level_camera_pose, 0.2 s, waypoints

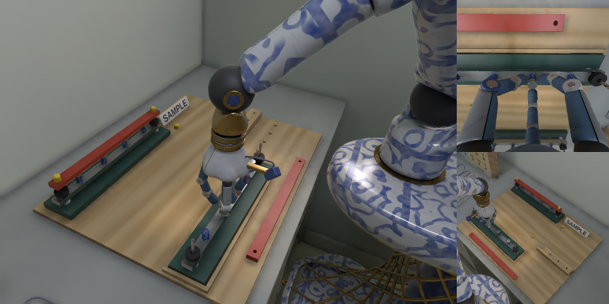R 20 485 466, 0 100 0, -82 0 -57, 23, tips 0 -20 146, 17 10 146, -17 9 146. Base. Camera 564, 4 61 79, 100 -6 0
R505621367500600500418500443023t500500500i500500500m500500500 B500500500

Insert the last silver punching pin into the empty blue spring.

R505620367500600500418500443025t500499500i501500500
